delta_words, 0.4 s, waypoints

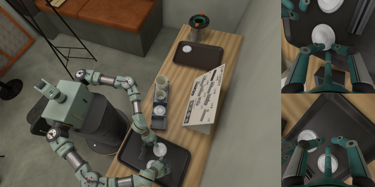R -5 1072 25, 42 85 31, -13 39 -91, 20, tips 0 -18 146, 16 9 146, -15 9 147. L -66 1082 150, 31 89 -33, -94 22 -27, 20, tips 0 18 147, 16 -9 147, -16 -9 146. Base. Camera 1130, -13 89 44, 99 15 0

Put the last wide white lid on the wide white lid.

R down 10 tipaway 0 open 1t500500500i500500500m500500500 L down 1 near 1t500500499i500500500m500500500 B500500500
